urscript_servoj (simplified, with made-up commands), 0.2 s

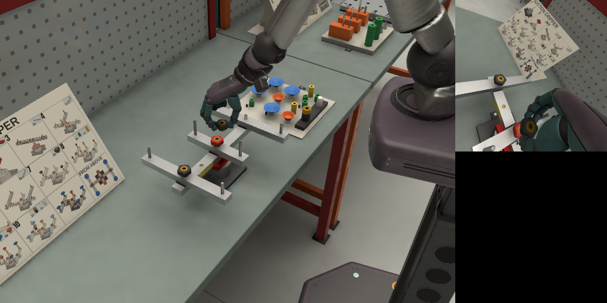R joints -8 35 -8 119 -57 -19 42, 513 69 184, 0 0 -100, 92 38 0, 26, tips 15 25 124, 23 66 125, 6 67 125, -10 43 56, -22 42 51. Torso joints 864. Base. Camera 165 952 909, 27 -71 -65, -94 -35 0
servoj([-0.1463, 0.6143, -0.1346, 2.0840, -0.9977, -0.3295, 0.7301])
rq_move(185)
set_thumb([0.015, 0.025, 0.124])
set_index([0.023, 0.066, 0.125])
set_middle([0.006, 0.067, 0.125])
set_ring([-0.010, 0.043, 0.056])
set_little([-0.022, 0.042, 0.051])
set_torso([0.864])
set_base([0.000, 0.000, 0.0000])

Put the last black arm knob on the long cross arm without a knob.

servoj([0.0570, 0.6155, -0.1446, 2.0925, -1.2417, -0.4256, 0.7887])
rq_move(225)
set_thumb([0.017, 0.045, 0.119])
set_index([0.022, 0.057, 0.123])
set_middle([0.006, 0.057, 0.122])
set_ring([-0.011, 0.043, 0.056])
set_base([0.000, 0.000, 0.0003])
